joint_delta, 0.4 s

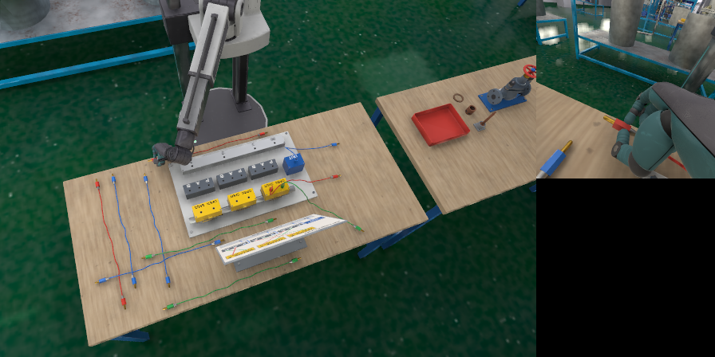R joints 32 72 206 139 94 -22, 493 -457 831, 0 -44 -90, -100 -6 3, 0, tips 19 35 105, 19 58 104, 7 32 74, -8 28 67, -17 31 59. Torso joints 708. Base. Camera 1344 -370 2276, -38 23 -90, 35 93 9

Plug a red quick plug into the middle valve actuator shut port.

R519532486493491494501t500502498i501496498m500499500r500500499l501500501 B500500500
